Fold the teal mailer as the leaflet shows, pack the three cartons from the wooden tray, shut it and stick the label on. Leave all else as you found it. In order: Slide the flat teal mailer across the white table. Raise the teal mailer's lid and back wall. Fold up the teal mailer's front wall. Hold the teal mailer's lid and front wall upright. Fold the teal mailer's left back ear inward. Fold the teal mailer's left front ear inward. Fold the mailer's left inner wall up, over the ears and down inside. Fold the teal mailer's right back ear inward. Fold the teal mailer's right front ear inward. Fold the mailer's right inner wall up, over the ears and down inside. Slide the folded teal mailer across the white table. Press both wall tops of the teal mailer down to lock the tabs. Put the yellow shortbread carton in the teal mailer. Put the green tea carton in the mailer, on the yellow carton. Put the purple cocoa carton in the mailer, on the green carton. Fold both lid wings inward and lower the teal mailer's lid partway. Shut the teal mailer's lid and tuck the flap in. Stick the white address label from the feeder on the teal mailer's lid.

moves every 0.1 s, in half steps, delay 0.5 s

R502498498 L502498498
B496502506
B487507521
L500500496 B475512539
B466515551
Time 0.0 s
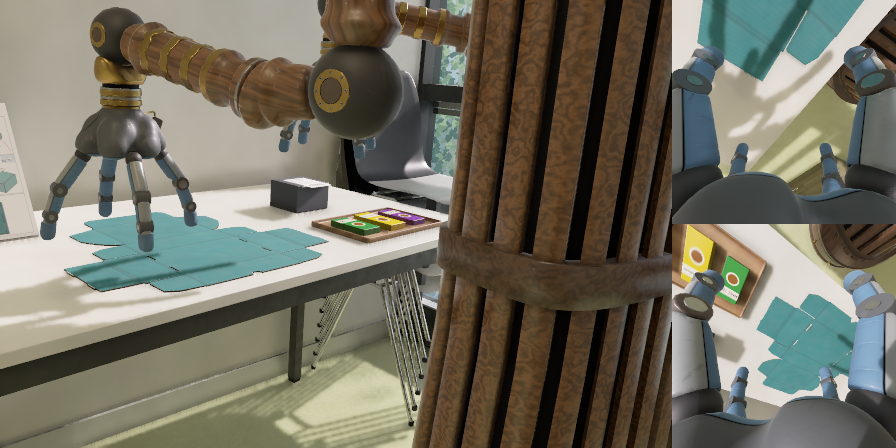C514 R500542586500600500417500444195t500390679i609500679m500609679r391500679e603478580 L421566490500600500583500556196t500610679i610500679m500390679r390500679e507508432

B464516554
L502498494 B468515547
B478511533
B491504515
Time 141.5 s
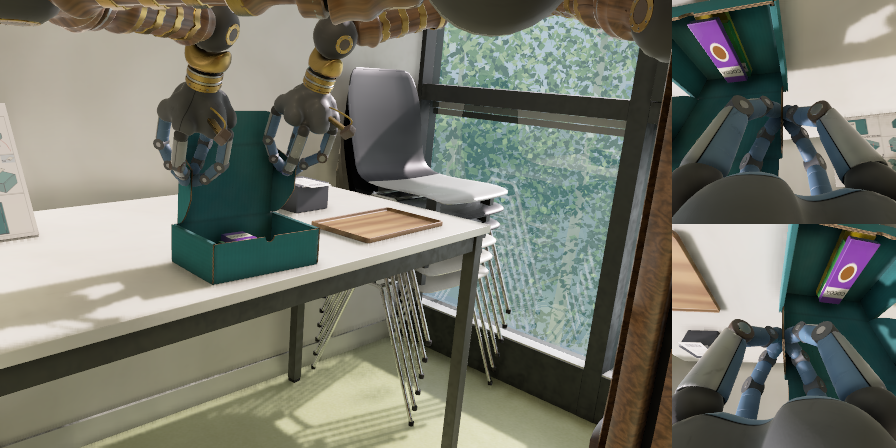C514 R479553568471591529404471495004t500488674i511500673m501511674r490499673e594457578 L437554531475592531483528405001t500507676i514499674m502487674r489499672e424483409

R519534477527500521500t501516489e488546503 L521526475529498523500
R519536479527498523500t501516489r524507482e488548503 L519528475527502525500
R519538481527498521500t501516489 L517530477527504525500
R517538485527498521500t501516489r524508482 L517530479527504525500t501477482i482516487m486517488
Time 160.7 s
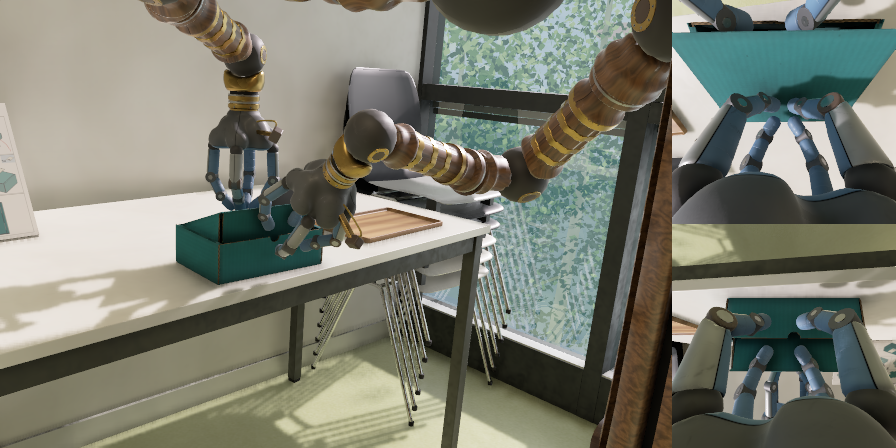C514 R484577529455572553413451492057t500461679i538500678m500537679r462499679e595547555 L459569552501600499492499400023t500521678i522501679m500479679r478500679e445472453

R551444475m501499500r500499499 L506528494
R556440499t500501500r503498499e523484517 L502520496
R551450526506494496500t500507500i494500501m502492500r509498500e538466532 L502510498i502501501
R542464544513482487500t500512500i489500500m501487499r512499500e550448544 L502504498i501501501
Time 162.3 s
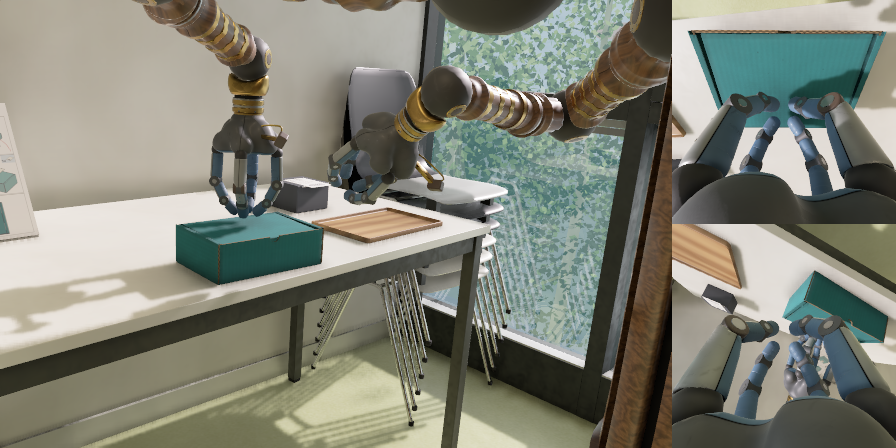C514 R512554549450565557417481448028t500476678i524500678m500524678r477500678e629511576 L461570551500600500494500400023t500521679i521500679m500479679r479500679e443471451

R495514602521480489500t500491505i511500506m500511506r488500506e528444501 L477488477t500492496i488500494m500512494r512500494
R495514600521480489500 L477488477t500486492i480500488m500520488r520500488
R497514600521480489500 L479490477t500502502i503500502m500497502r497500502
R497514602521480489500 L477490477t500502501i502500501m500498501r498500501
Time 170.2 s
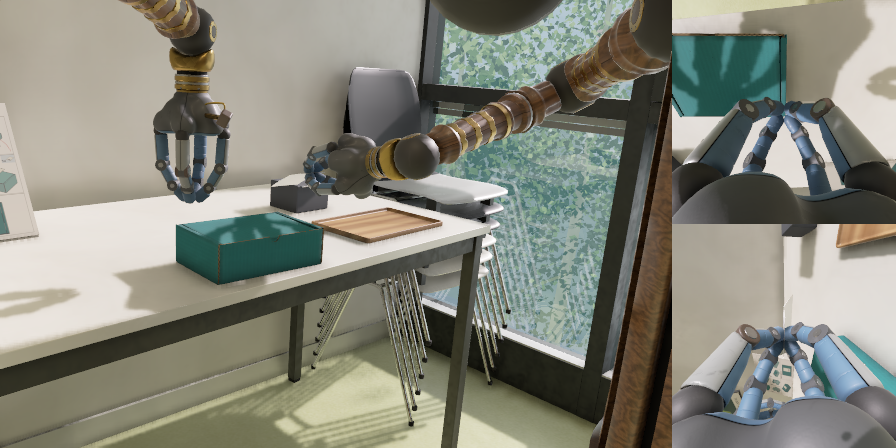C514 R491556573434526571461568438001t500490678i511500678m500510678r489500678e617506578 L439561531500600500494500400008t500514679i514500679m500486679r486500679e431464429

R435520433t500508495i490498494m500489493r510499494e406538465
R458514462e443522477
R487504487m500489494
Rr512500493
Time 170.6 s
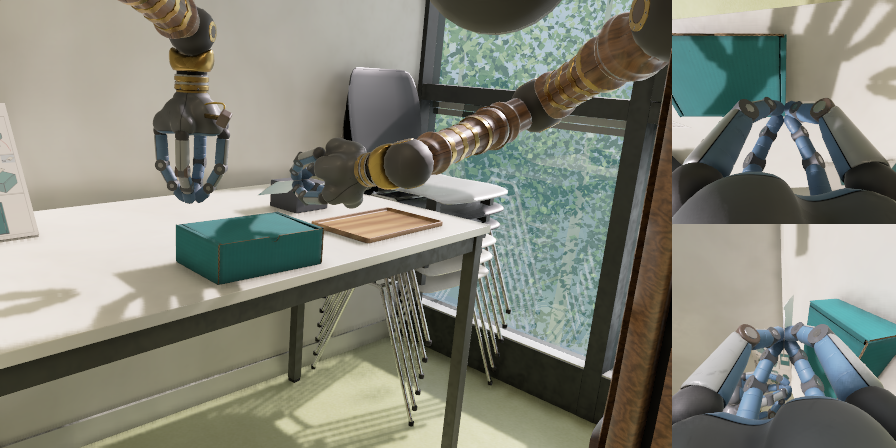C514 R485557551436526572460568439001t500490678i511500678m500510678r489500678e598518572 L439561530500600500494500400008t500514679i514500679m500486679r486500679e431464429

hold
hold
hold
R502498502
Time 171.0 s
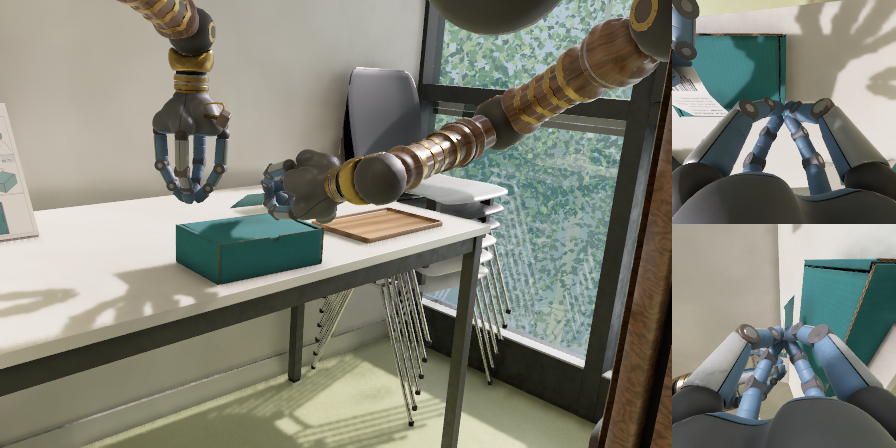C514 R475561540437526573459569440002t500489678i511500678m500511678r489500678e585524567 L438561530501600500494500400008t500514679i514500679m500486679r486500679e431464429

R504498502
hold
hold
hold
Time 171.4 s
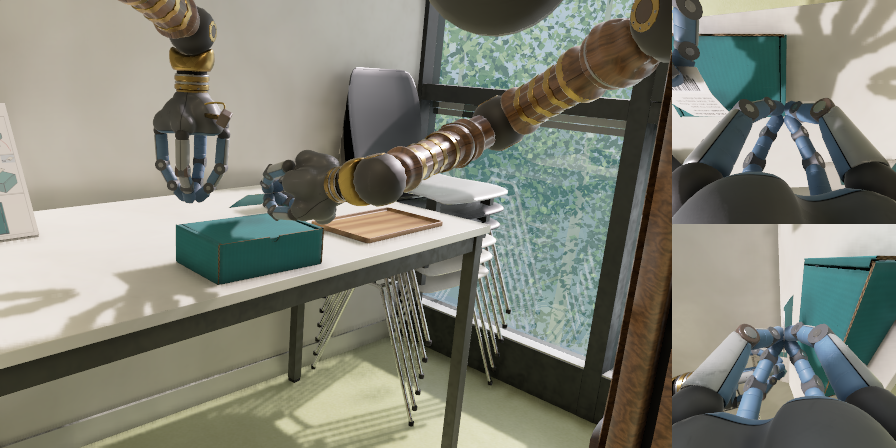C514 R475561540436526573459569440002t500489678i511500678m500511678r489500678e585523567 L439561530501600500494500400008t500514679i514500679m500486679r486500679e431464429

R500514498 L525500523
R500528496 L548502548e529512557
R502530498496500496500 L561504559500500502500e537512568
R504522498492500494500 L559504557e537514562
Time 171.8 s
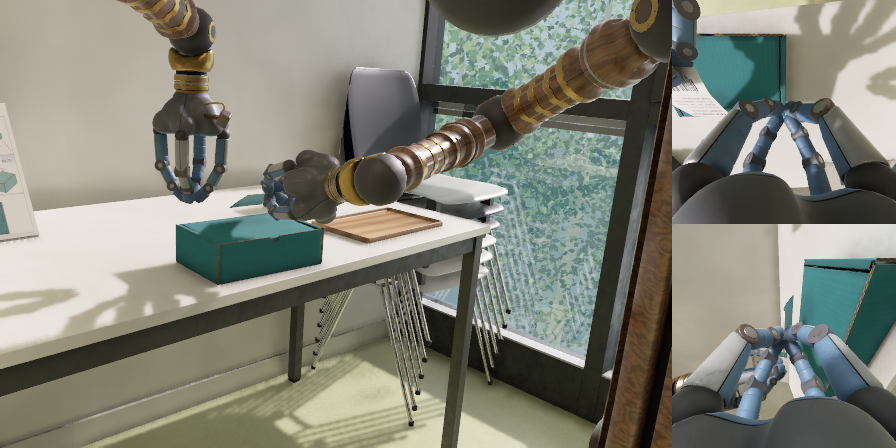C514 R475561540436526572459569440002t500489678i511500678m500511678r489500678e586523567 L439561530501600500494500400008t500514679i514500679m500486679r486500679e431464429

R504516496488500491500 L559504555e539516560
R504514494485500489500 L559504553e543518564
R504514494485500489500m499489494r513499492 L558514547e541520554
R502512494485500489500 L552524536
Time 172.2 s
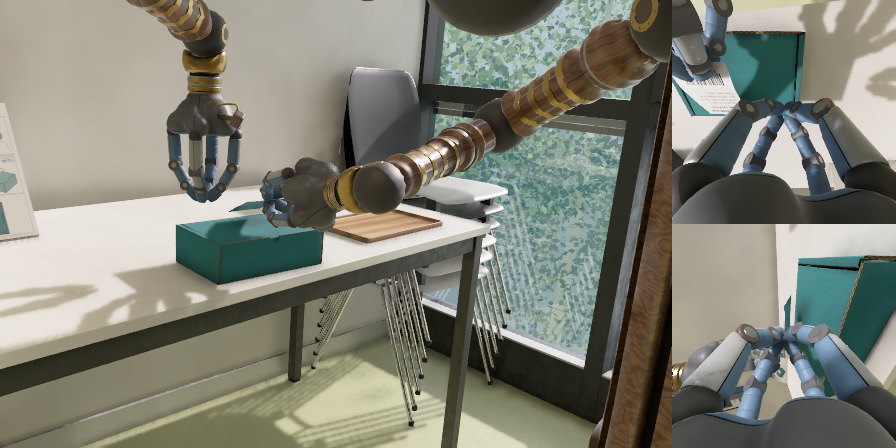C514 R475566540437527572460568439002t500489678i511500678m500511678r489500678e586525566 L446562539500600500494500400008t500514679i514500679m500486679r486500679e436465438

R502506496r512500494 L531530519
L512534501
R500498498500500498500 L500530496
L500524496
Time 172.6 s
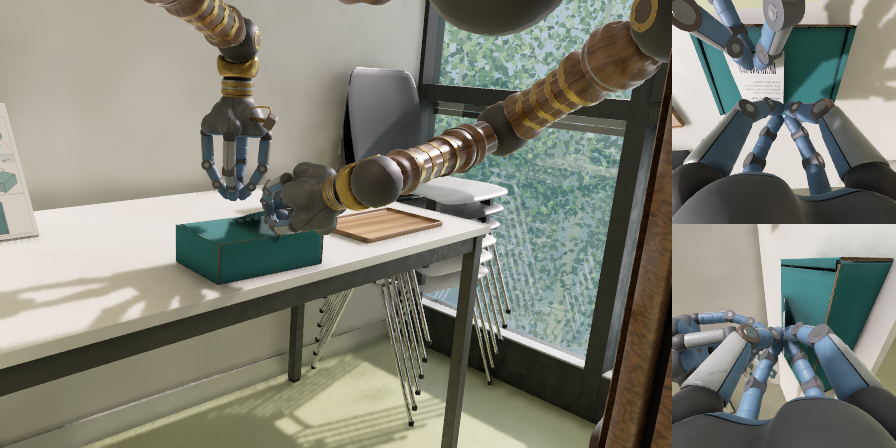C514 R476570539439539569465565433002t500489678i511500678m500511678r489500678e588527566 L459564551500600499494499400008t500514679i514500679m500486679r486500679e444468451

L502520498
L502520498
L500518498
Rt500506496i493498496m499492495r509500494 L500516496e506510508
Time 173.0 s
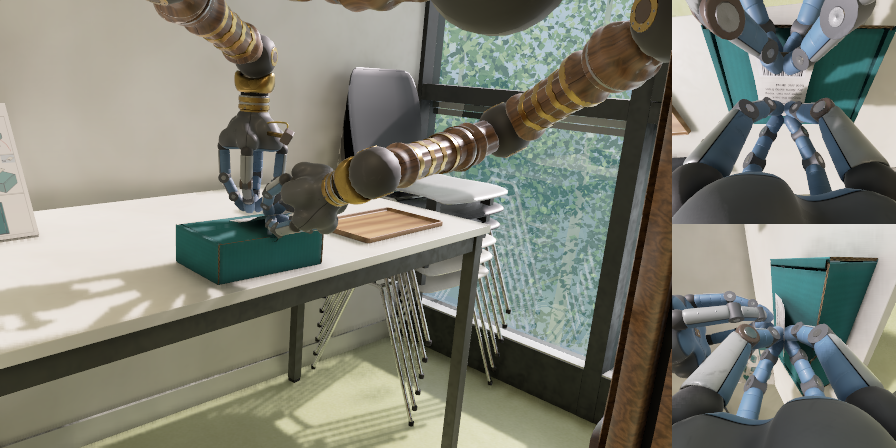C514 R476571539441544568467564430002t500489678i511500678m500511678r489500679e588527566 L462571554500600500494500400008t500514679i514500679m500486679r486500679e446473455

Rt500502499i497499499m500497499r503500498 L500518496
Rt500499500i501500500m500501500r499500500 Li501499500
Rt500499500m500501500r499500500 Lr499499501
Rt500498500i502500500m500502500r498500500 Lm499498501
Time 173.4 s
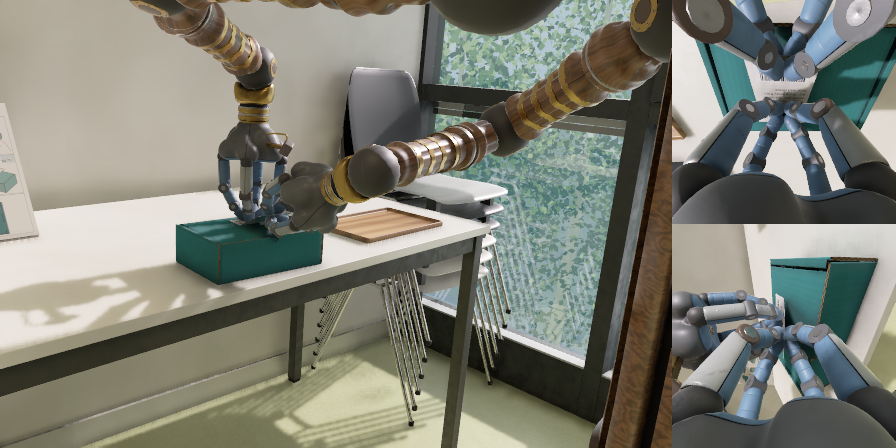C514 R476571539441544568467564430002t500489678i511500678m500511678r489500679e588526566 L463575554500600500494500400007t500514679i513501679m500487679r487501679e446475455

Rt500498500i502500500m500502500r498500500 Lt500501501m499498501
Rt500495500i506500500m500506500r494500500
Rt500495500i508500500m500507499 Li501499501r498498502
Rt500496500i509499500m499507500
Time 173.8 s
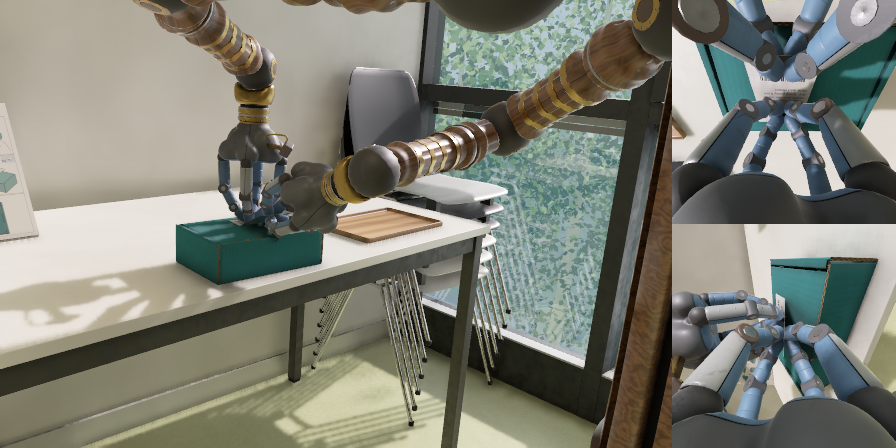C514 R476571539441544568467564430006t500487679i513500679m500512679r487500679e588526566 L463575554500600501494501400007t500513678i514501678m501487678r487501678e446475455

Ri508498501 Li501499501m499498502
R504498498t500499500i507497501m499501500r499500500 Lm498498502r497498502
R510496492i506496502m500499500 Lt500502501
R513496485 Li501499501m498497502r496498502
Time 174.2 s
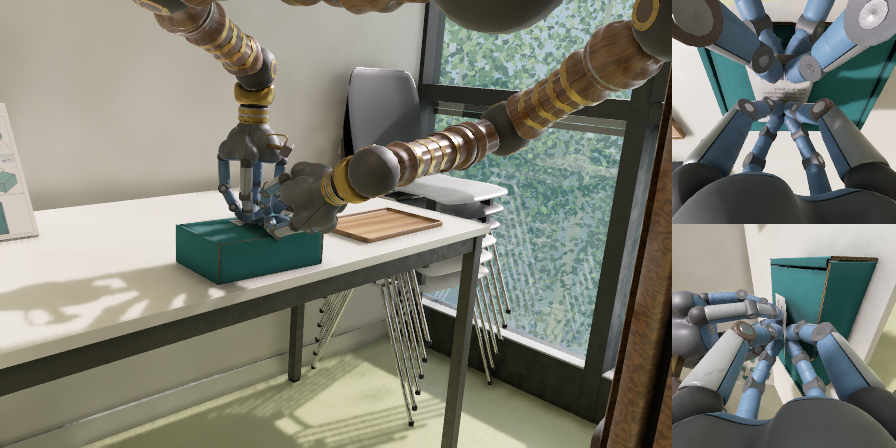C514 R476571539441544568468564430015t500483679i516502678m501517678r483500679e588526566 L463575554500600501494500400007t500513679i514500678m501487678r487500678e447475455

R517496481500500500500i501497500
R523494475i499497499 Lt500502501m498496502
R534488460i496498498 Lr495497502
R545482444i493499497 Lm498495502
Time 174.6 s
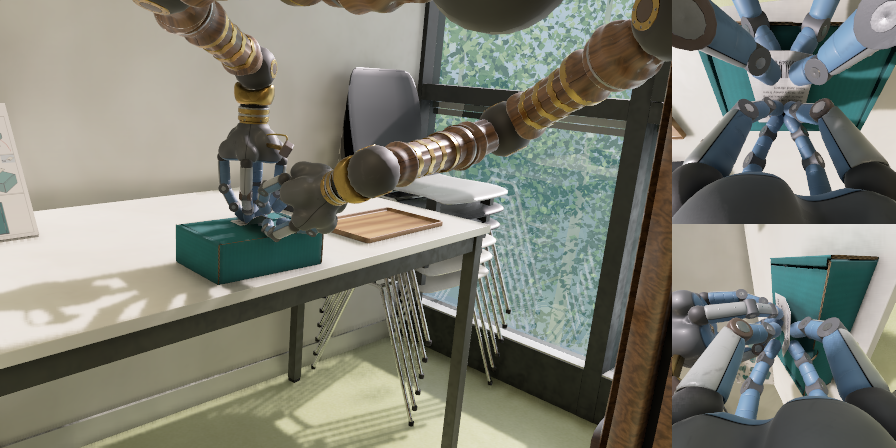C514 R476571538441544568467564430021t500481679i524501679m500521679r481500679e588526566 L463575554500600501494501400006t500513679i514500679m501487678r488501678e446475455

R551476435i495501499
R555472431i496502499 Lr495498503
R536482452 Lm498495503
R511494483 Lt500503501
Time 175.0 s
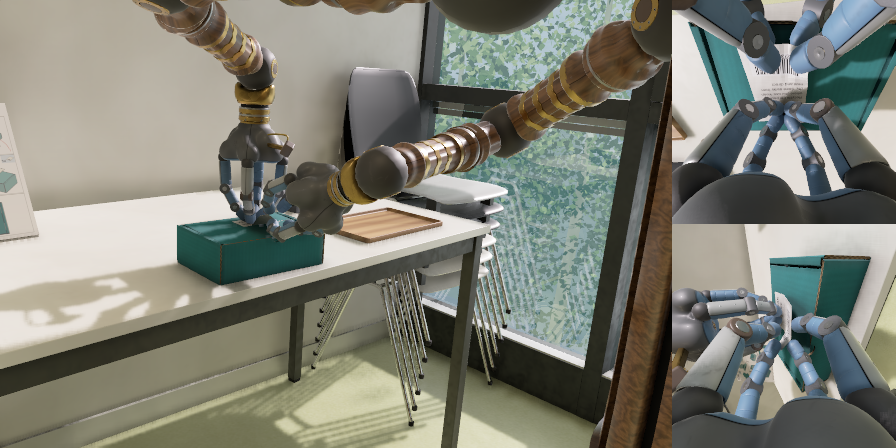C514 R481570534440544567468563430020t500480679i525498680m500520679r481499679e589528566 L463575554500600500494500400006t500513679i513500679m500488678r488500678e446475455

Lm498495503r494499503
R500500500
Lm498494503
R500500498
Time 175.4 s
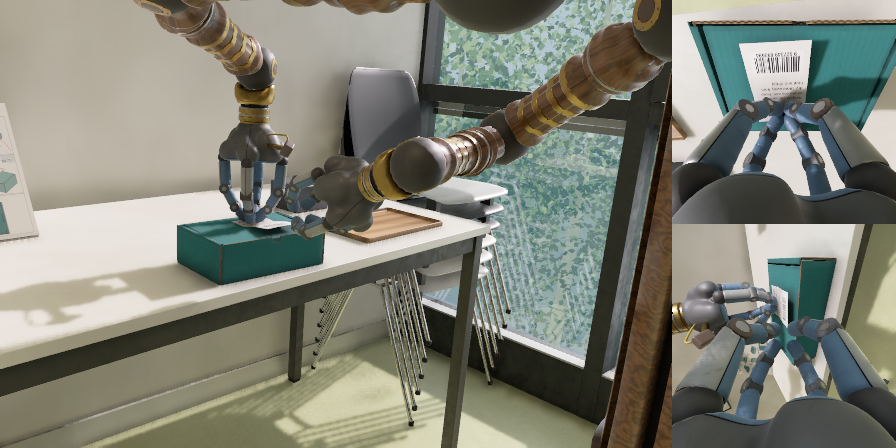C514 R492565521440544567468563430020t500480679i520500679m500520679r481500679e586531563 L463575554500600500494500400007t500513679i513500679m500487678r487500678e447475455

Li502499501r493498503
R498502496 Lt500502501m498493503
Lt500502502m498493504r493499504
hold
Lm498493504r493499504
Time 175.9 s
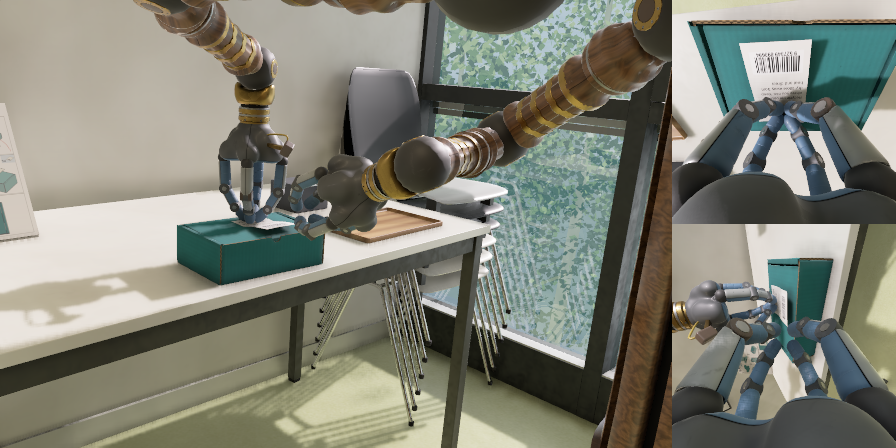C514 R492565521441544568467564430020t500480679i520500679m500520679r481500679e586531563 L463575554500600501494501400007t500514678i513500679m500487678r487500678e447475455

Lr492499504
Lm498492504
R504498504 L496512496
R515498511 L496504496
R521498515 L498494496
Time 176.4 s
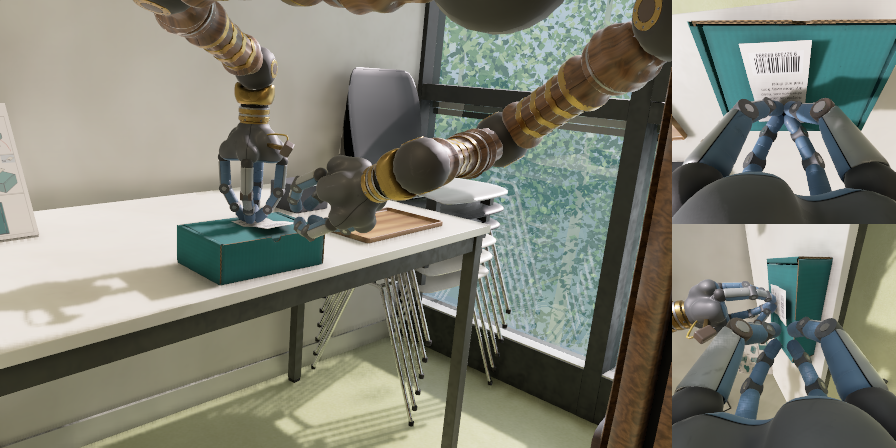C514 R492565521441544568467564430020t500480679i520500679m500520679r481500679e585531563 L463575554500600500494500400007t500513679i514500679m500487678r487500678e447475455

R523496517 L498486496
R531494525 L507480488t500505499i504501500m499489502r489500502
R544492542 L521474473t500508498i509501499m501492498r492501498
R553492553 L532478460t500507499m501496497r497501497e487478485
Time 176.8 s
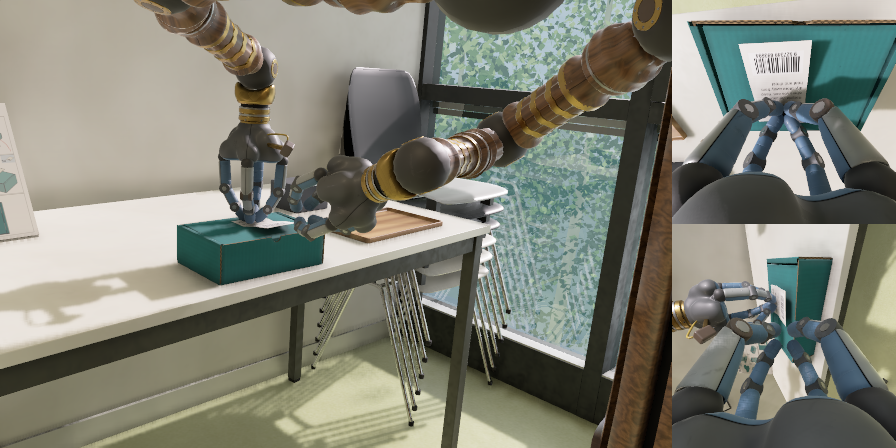C514 R492565522441544567467564430020t500480679i520500679m500520679r481500679e587531564 L463575554500600500494500400007t500513679i514500679m500487679r487499679e446475455

R555492557 L536490456m501500498e487482483
R555494557e587448528 L530502462m501501499
R555494557 L515514477
R540494542 L506518490
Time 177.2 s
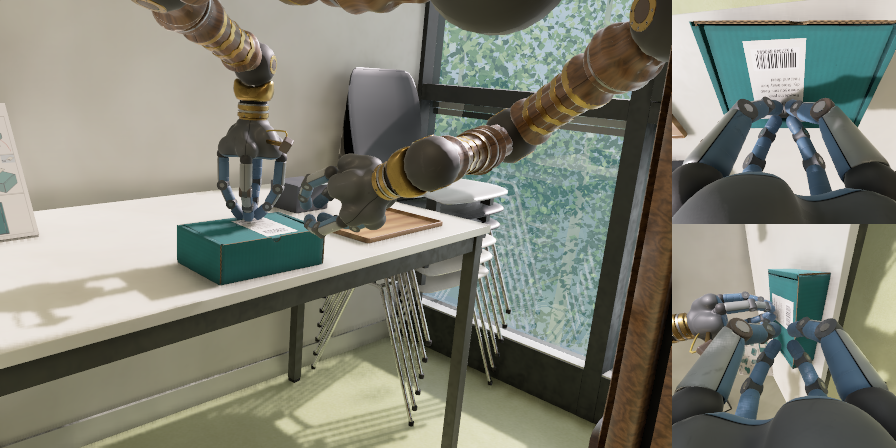C514 R498564528441544567468564430020t500480679i520500679m500520679r481500679e597527568 L464572553500600500494500400021t500518680i517500679m498477682r477499682e445472453

R519498519 L504520496
L502520498
L498518496
L498512496
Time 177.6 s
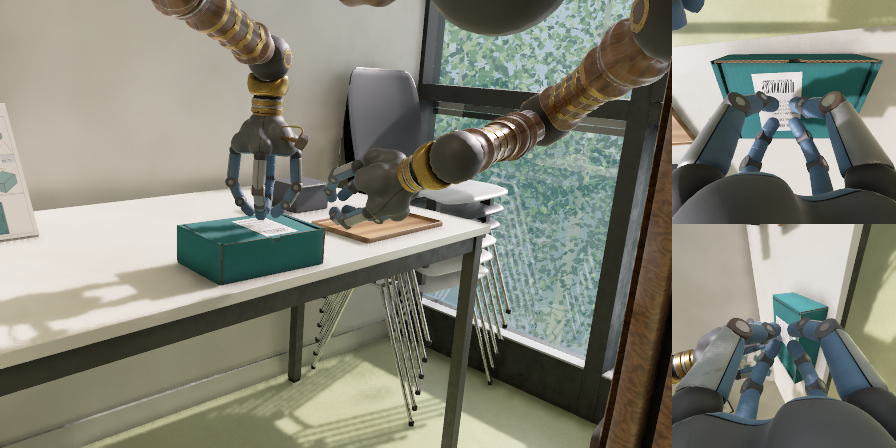C514 R510563541440544567467564430020t500480679i520500679m500520679r481500679e617516575 L471571545499600500494500400028t500524679i524500678m500476679r476500679e442469449

L500512496
hold
Lm499499501r499500501
hold
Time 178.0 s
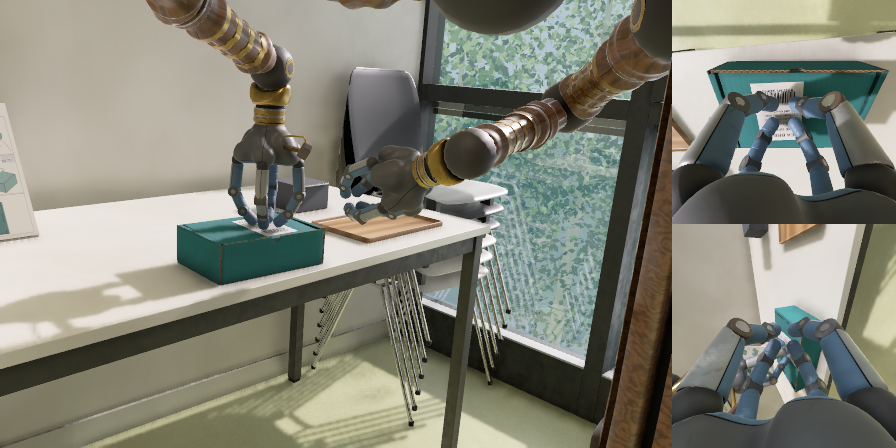C514 R514563545441544567468563430020t500480679i520500679m500520679r481500679e621513576 L471575545500600500494500400028t500524679i524500679m500476679r476500679e442472449

hold
hold
R500498498 Lr498500501
R500496498
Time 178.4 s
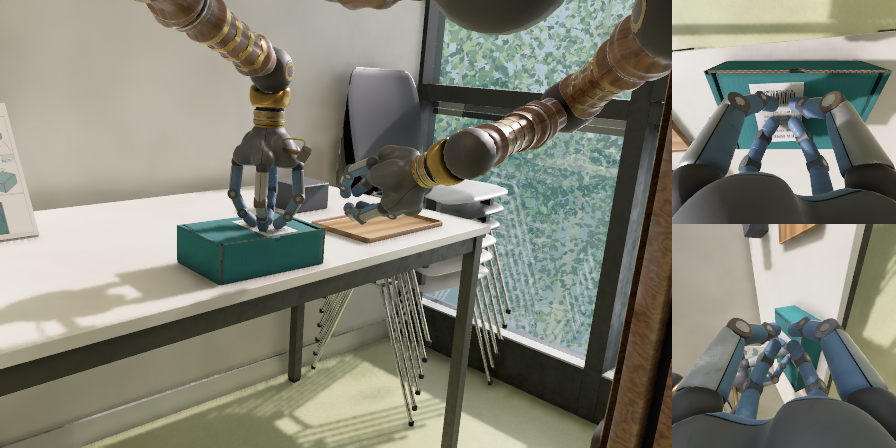C514 R514563545441544567467564430020t500480679i520500679m500520679r481500679e621513576 L471575545499600500494500400027t500524679i524500679m501477678r477500678e442472450

Lm498498502
Lr498500502
hold
Lm498497502
L500510496
L500500496m498496502
L500490494r497499502
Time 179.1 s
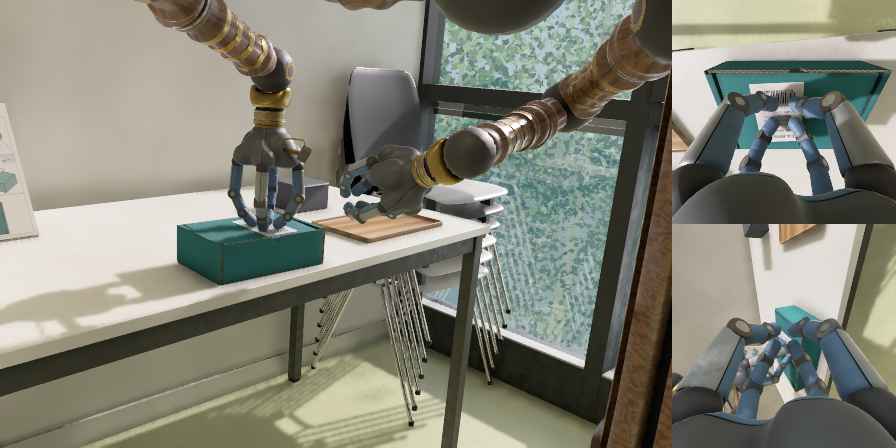C514 R514562545441544567467564430020t500480679i520500679m500520679r481500679e621513576 L471575545499600501494501400027t500524679i524500679m500478678r477501679e442472450

L500480496e502490502
L500468496m500499500r499500500e502484502
L498446494m501501499r501500499e500474498
L493428488m501502499e493464486
L472436469r501500499e480466467
L451458446e467476448
L443466437e463478436
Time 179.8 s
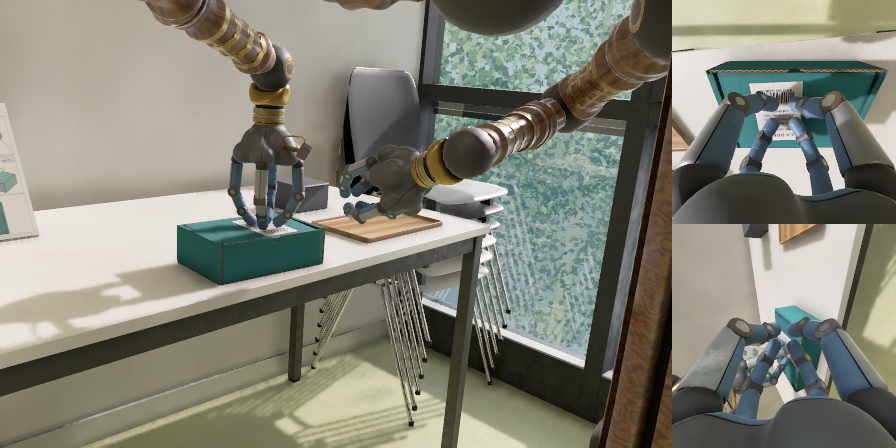C514 R514562546441544567468564430020t500480679i520500679m500520679r481500679e621513576 L471572545500600500494500400030t500524679i524500679m499474680r475500680e442469449

L441466435e467476438
L443466437e469482435
L445466437e473480435
L445466437e477478437
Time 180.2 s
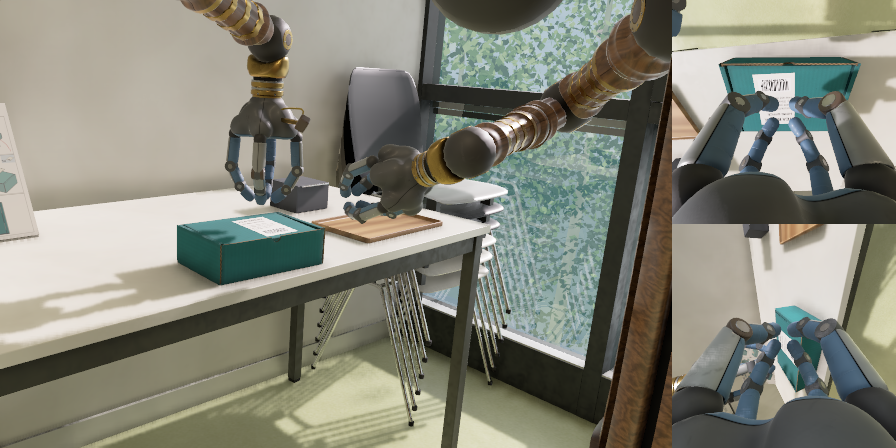C514 R514562545441544567467563430020t500480679i520500679m500520679r481500679e621513576 L467560540499600500494500400029t500524679i524500679m500476679r476500679e438461441

R500498498 L447468441e479484439
L468480464e488496467
L489494487e498502494
hold
